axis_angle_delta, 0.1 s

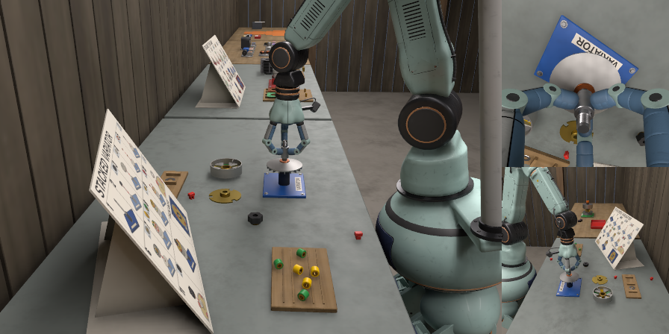R 273 -140 94, 1 -1 -100, -4 100 -1, 15, tips 0 -16 132, 13 7 132, -14 7 132. Base. Camera 306 1012 512, 5 -93 -37, -100 -5 0

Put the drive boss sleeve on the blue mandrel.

position: 0.0 0.0 -0.7; rotation: -0.39 -0.92 0.06 0.1; gripper: 0.1; thumb: 0.0 0.2 -0.1; index: -0.2 -0.2 -0.1; middle: 0.4 -0.2 -0.3
base: 0.0 0.0 0.0
